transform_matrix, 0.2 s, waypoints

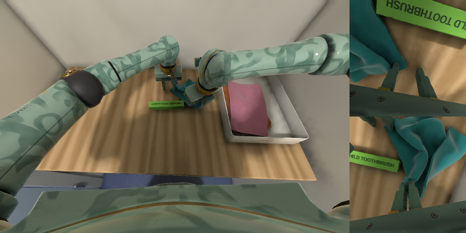R 464 -91 79, 23 11 -97, 43 -90 0, 6. L 597 12 23, 8 1 -100, -3 100 0, 36. Base. Camera 163 -2 484, 50 -2 -87, -3 -100 0
right matrix: 0.871 0.431 0.234 0.464 0.416 -0.902 0.113 -0.091 0.260 -0.001 -0.966 0.079; gripper: 0.006
left matrix: -0.996 -0.029 0.079 0.597 -0.029 1.000 0.006 0.012 -0.080 0.004 -0.997 0.023; gripper: 0.036
base: 0.000 0.000 0.000

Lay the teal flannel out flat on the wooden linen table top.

right matrix: 0.870 0.433 0.234 0.464 0.418 -0.901 0.113 -0.092 0.260 -0.001 -0.966 0.079; gripper: 0.004
left matrix: -0.996 -0.029 0.080 0.597 -0.028 1.000 0.006 0.006 -0.081 0.004 -0.997 0.022
